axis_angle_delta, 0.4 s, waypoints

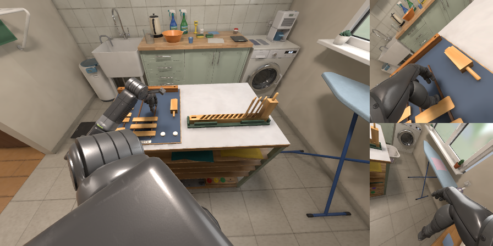R 315 -438 1194, 0 0 -100, 100 0 0, 96, tips 15 -12 123, 21 106 124, 4 106 125, -13 107 122, -28 104 102. L 280 597 925, -1 0 -100, -67 -74 1, 39, tips 15 -20 124, 24 -74 125, 7 -74 126, -10 -40 66, -22 -40 59. Base. Head 48 48. Camera 52 59 1412, 43 50 -75, 74 -67 -1

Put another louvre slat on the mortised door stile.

right position: 0.0 -0.1 0.0; rotation: 0.27 0.96 0.00 0.1; thumb: 0.0 0.0 0.0
left position: -5.0 -0.9 -2.1; rotation: 0.80 0.49 0.36 6.1; gripper: 3.8; thumb: 0.0 0.0 0.0; index: 0.0 0.0 0.0; middle: 0.0 0.1 0.0; ring: 0.0 0.0 0.0; little: 0.0 0.0 -0.1
head: -0.1 0.0
